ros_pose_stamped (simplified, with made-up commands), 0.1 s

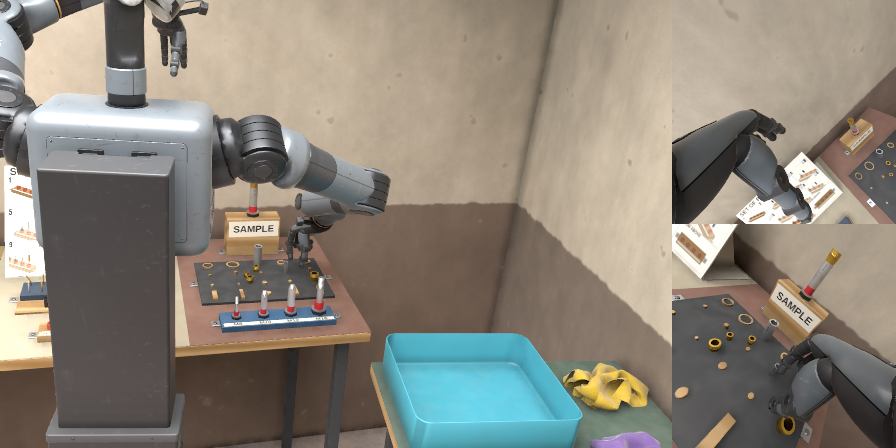R 610 -353 65, -5 8 -100, 92 40 -1, 20, tips 17 21 124, 26 71 125, 6 44 74, -13 40 66. L 610 -21 575, 0 0 -100, -100 0 0, 96, tips 17 13 122, 29 -106 123, 6 -107 125, -18 -107 121. Camera -1084 -203 875, 92 -13 -38, -11 -99 9
right_pose: {position: {x: 0.6103, y: -0.3533, z: 0.0646}, orientation: {x: -0.546, y: -0.836, z: -0.020, w: 0.043}}
right_gripper: {position: 0.0195}
right_thumb: {thumb_x: 0.0168, thumb_y: 0.0214, thumb_z: 0.1240}
right_index: {index_x: 0.0257, index_y: 0.0709, index_z: 0.1250}
right_middle: {middle_x: 0.0056, middle_y: 0.0440, middle_z: 0.0745}
right_ring: {ring_x: -0.0131, ring_y: 0.0400, ring_z: 0.0663}
left_pose: {position: {x: 0.6096, y: -0.0212, z: 0.5745}, orientation: {x: -0.707, y: 0.707, z: 0.000, w: 0.000}}
left_gripper: {position: 0.0960}
left_thumb: {thumb_x: 0.0169, thumb_y: 0.0126, thumb_z: 0.1220}
left_index: {index_x: 0.0291, index_y: -0.1060, index_z: 0.1235}
left_middle: {middle_x: 0.0056, middle_y: -0.1069, middle_z: 0.1246}
left_ring: {ring_x: -0.0180, ring_y: -0.1070, ring_z: 0.1210}

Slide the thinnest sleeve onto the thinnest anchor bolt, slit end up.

right_pose: {position: {x: 0.6391, y: -0.3342, z: 0.0624}, orientation: {x: -0.557, y: -0.830, z: -0.019, w: 0.029}}
right_gripper: {position: 0.0201}
right_thumb: {thumb_x: 0.0167, thumb_y: 0.0213, thumb_z: 0.1240}
right_index: {index_x: 0.0253, index_y: 0.0710, index_z: 0.1250}
right_middle: {middle_x: 0.0056, middle_y: 0.0440, middle_z: 0.0741}
right_ring: {ring_x: -0.0133, ring_y: 0.0398, ring_z: 0.0659}
left_pose: {position: {x: 0.6097, y: -0.0211, z: 0.5745}, orientation: {x: -0.707, y: 0.707, z: 0.000, w: 0.000}}
